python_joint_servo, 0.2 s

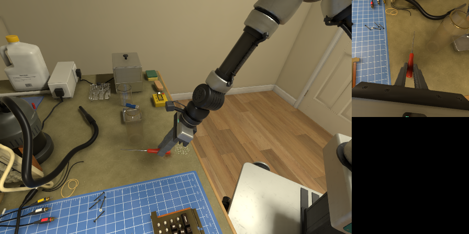R joints 15 50 25 114 34 -8 114, 571 105 56, 42 23 -88, 47 -88 0, 21. Torso joints 260. Camera 338 492 582, 34 -70 -63, -87 -48 7
arm.servo_j([0.261, 0.869, 0.430, 1.988, 0.600, -0.135, 1.989])
arm.gripper.move(0.021)
torso.move(0.260)

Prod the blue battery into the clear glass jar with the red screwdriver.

arm.servo_j([0.267, 0.679, 0.401, 2.099, 0.659, -0.053, 2.006])
arm.gripper.move(0.000)
